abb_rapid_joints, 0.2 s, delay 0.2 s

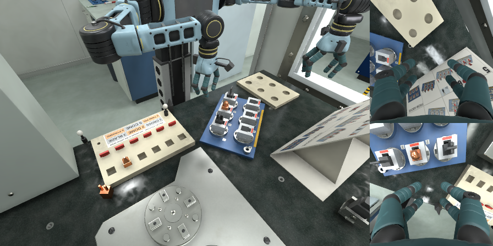R joints 85 51 -83 123 -92 94 -41, 394 -153 153, 1 1 -100, 38 -93 0, 35, tips 19 -26 131, 19 26 131, -19 25 131, -19 -25 131. L joints 92 27 -83 60 -93 98 81, 600 200 200, 0 0 -100, 66 75 0, 60, tips 19 38 131, 19 -38 131, -19 -38 131, -19 38 131. Torso joints 730. Base. Camera 819 -531 548, -59 39 -71, 57 82 -2
T_ROB_R: MoveAbsJ [84.7,51.1,-83.1,122.6,-91.9,93.7,-40.9], vmax, fine, tool0;
T_ROB_R: g_MoveTo 35.1;
T_ROB_R: Set_thumb [18.9,-25.8,130.9];
T_ROB_R: Set_index [18.6,25.5,131.3];
T_ROB_R: Set_middle [-18.6,25.2,131.0];
T_ROB_R: Set_ring [-18.6,-25.4,130.9];
T_ROB_L: MoveAbsJ [92.4,27.3,-83.1,59.6,-92.5,97.8,81.0], vmax, fine, tool0;
T_ROB_L: g_MoveTo 59.9;
T_ROB_L: Set_thumb [18.6,37.9,130.5];
T_ROB_L: Set_index [18.6,-38.1,130.8];
T_ROB_L: Set_middle [-18.6,-38.3,130.9];
T_ROB_L: Set_ring [-18.6,38.1,130.8];
Set_torso [729.6];
Set_base [0.0,0.0,0.0];

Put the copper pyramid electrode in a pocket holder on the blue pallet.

T_ROB_R: MoveAbsJ [82.3,75.6,-80.6,121.7,-91.0,92.5,-56.3], vmax, fine, tool0;
T_ROB_R: g_MoveTo 35.5;
T_ROB_R: Set_index [18.6,25.4,131.3];
T_ROB_R: Set_middle [-18.6,25.6,131.1];
T_ROB_R: Set_ring [-18.6,-25.0,131.2];
T_ROB_L: MoveAbsJ [92.4,27.2,-83.2,59.4,-92.6,97.7,81.0], vmax, fine, tool0;
T_ROB_L: g_MoveTo 59.4;
T_ROB_L: Set_thumb [18.6,38.2,130.5];
T_ROB_L: Set_index [18.6,-38.2,130.8];
T_ROB_L: Set_middle [-18.6,-39.3,130.9];
T_ROB_L: Set_ring [-18.6,38.3,130.8];
Set_base [0.0,0.1,0.0];
